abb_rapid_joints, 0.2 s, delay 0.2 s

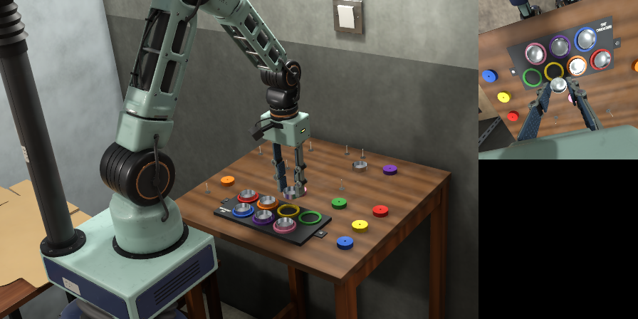R joints 9 23 5 121 -3 36 -2, 433 -32 71, 1 0 -100, -1 100 0, 39. Torso joints 340. Base. Camera -661 -924 882, 64 61 -46, 65 -76 -11
MoveAbsJ [9.3,22.7,5.3,121.4,-3.1,35.8,-2.2], vmax, fine, tool0;
g_MoveTo 39.0;
Set_torso [340.4];
Set_base [0.0,0.0,0.0];

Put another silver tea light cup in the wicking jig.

MoveAbsJ [10.1,22.0,5.0,125.5,-3.2,32.9,-3.1], vmax, fine, tool0;
g_MoveTo 38.9;
